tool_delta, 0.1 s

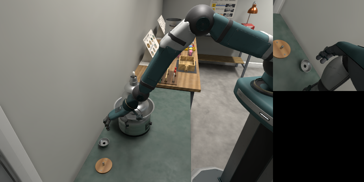R -100 628 630, -1 99 11, -100 -1 -3, 76, tips 15 1 124, 24 92 125, 7 92 125. Base. Camera 785, 0 55 84, 100 1 0

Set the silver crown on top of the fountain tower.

R500537537496491488501t500500500i500500500m500500500 B500500500
